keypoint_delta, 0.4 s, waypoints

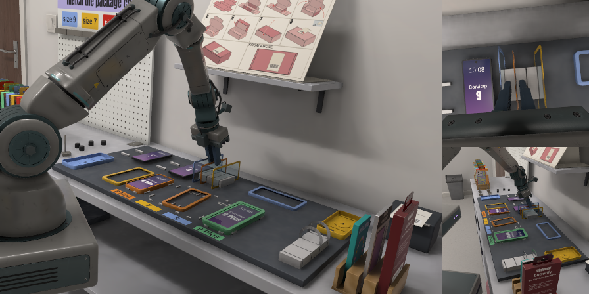R 16 379 1229, 23 93 30, 79 0 -61, 14. Base. Camera 1223, 2 26 96, 100 -9 0

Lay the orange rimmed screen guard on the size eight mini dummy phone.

R501502501511500492489499509 B500500500
